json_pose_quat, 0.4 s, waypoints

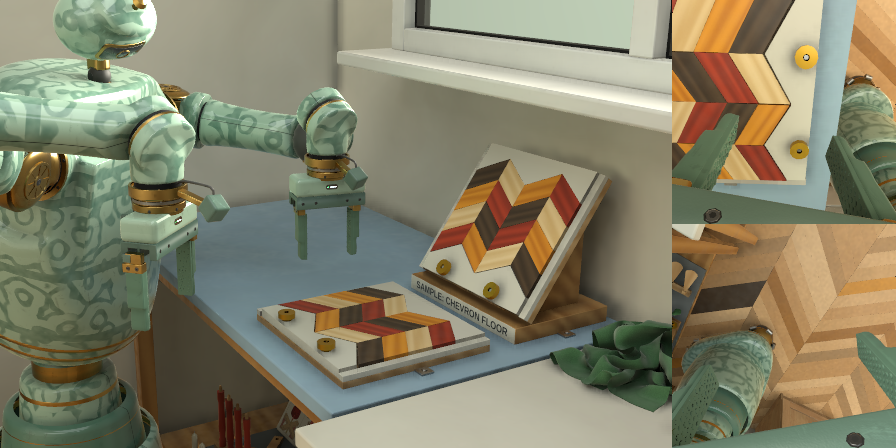R 417 -382 215, 0 0 -100, 0 -100 0, 110. L 511 -17 179, 0 0 -100, -82 -58 0, 70. Base. Camera 925 -1315 628, -28 92 -29, 96 29 0
{"right": {"position": [0.417, -0.382, 0.215], "rotation": [0.001, 1.000, 0.001, 0.000], "gripper": 0.110}, "left": {"position": [0.511, -0.017, 0.179], "rotation": [0.000, 0.888, -0.460, 0.000], "gripper": 0.070}, "base": [0.000, 0.000, 0.000]}

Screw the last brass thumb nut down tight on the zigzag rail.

{"done": true}
